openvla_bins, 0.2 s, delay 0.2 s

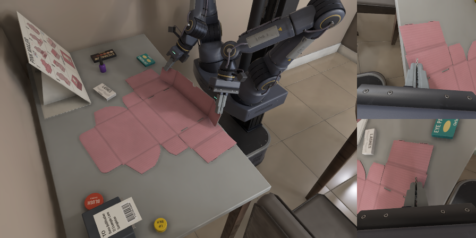R -51 -232 1194, -55 58 60, 46 -39 80, 2. L 155 -34 1017, -16 95 26, -91 -4 -41, 2. Base. Camera 800, 1 -67 -74

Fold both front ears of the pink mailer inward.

124 135 121 142 101 101 0 117 128 126 123 167 149 0 128 128 128
